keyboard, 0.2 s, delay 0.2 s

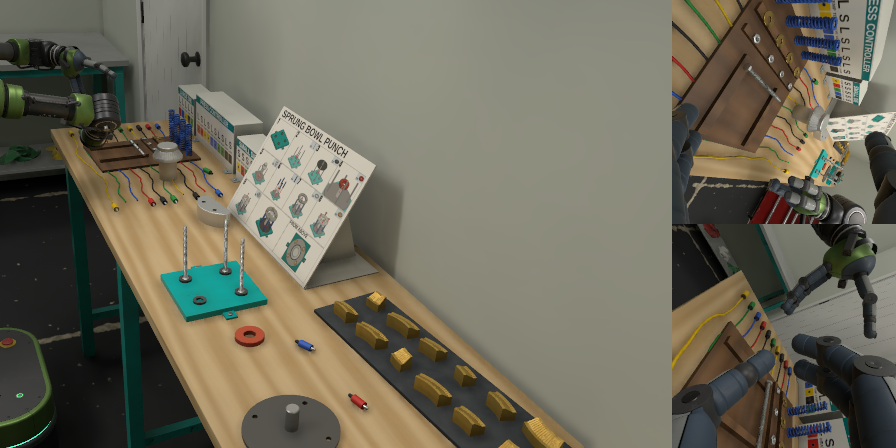R -617 656 1837, -36 15 92, 24 -94 24, 13, tips 0 -16 146, 12 15 147, -12 15 147. L -646 617 2014, 73 61 -30, 59 -79 -17, 126, tips 0 75 145, 12 -74 147, -12 -74 147. Base. Camera 783, 4 44 90, 100 -9 0

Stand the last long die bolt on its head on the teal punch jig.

R> d5 f2 w6 q6 l7
